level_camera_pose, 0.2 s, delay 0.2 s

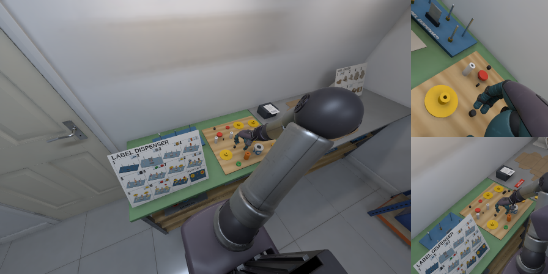R 211 646 510, 0 100 1, -58 -1 82, 42, tips 15 18 124, 24 75 126, 6 75 126, -9 40 65, -21 39 60. Base. Camera 763, 0 75 67, 100 0 0
R553661378500600501442499582042t500500500i500500500m500500500r500500500l500500500 B500500500

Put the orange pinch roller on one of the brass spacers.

R566665372500600500458500591042l500500499
